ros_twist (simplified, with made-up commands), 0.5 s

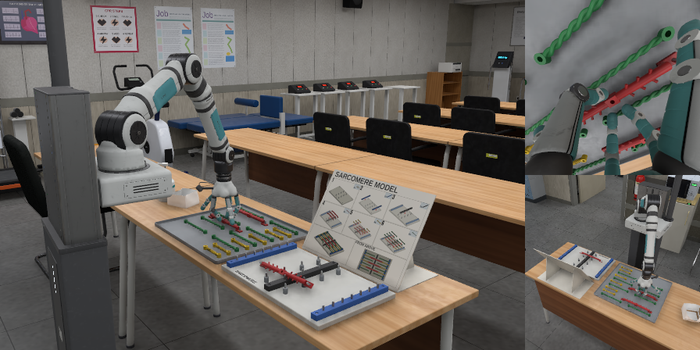R 525 295 757, 0 0 -100, 100 9 0, 32, tips 0 -24 147, 113 -37 129, 14 19 147, -14 19 146, -112 -36 130. Base. Camera -332 -1441 1404, 50 83 -24, 86 -51 -1

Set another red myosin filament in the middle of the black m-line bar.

twist: {linear: {x: 0.000, y: 0.001, z: -0.021}, angular: {x: 0.00, y: 0.00, z: 0.00}}
gripper: {position: 0.031}
thumb: {thumb_x: 0.000, thumb_y: 0.003, thumb_z: -0.001}
index: {index_x: 0.000, index_y: 0.000, index_z: 0.000}
middle: {middle_x: -0.002, middle_y: -0.001, middle_z: 0.000}
ring: {ring_x: 0.000, ring_y: 0.000, ring_z: 0.000}
little: {little_x: 0.000, little_y: 0.000, little_z: 0.000}
cmd_vel: {linear: {x: 0.000, y: 0.000}, angular: {z: 0.000}}
